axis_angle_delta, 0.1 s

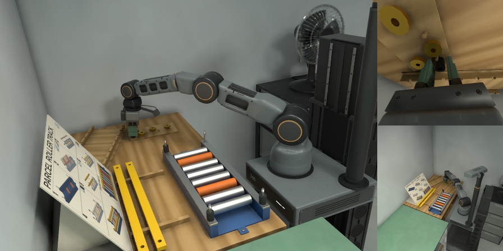R 529 -453 34, 13 -2 -99, 20 98 1, 28. Base. Camera 691 813 616, -28 -86 -42, -94 34 -8

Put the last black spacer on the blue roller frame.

gripper: 0.0
